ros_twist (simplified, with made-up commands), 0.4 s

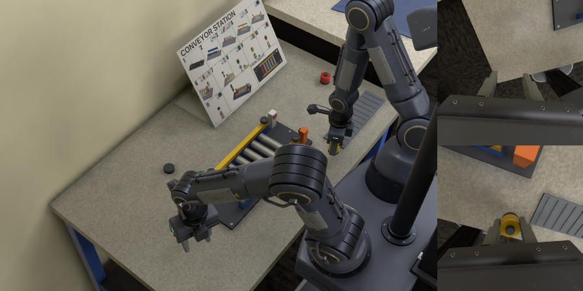R 293 -217 59, 0 0 -100, 40 -91 -1, 35. L 336 377 216, 0 0 -100, -36 -93 0, 48. Base. Camera -192 850 1447, 43 -47 -77, -76 -65 -3

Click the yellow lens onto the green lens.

right_twist: {linear: {x: 0.077, y: 0.140, z: 0.122}, angular: {x: 0.00, y: 0.00, z: 0.00}}
right_gripper: {position: 0.000}
left_twist: {linear: {x: 0.000, y: 0.000, z: 0.000}, angular: {x: 0.00, y: 0.00, z: 0.00}}
left_gripper: {position: 0.048}
cmd_vel: {linear: {x: 0.000, y: 0.000}, angular: {z: 0.000}}
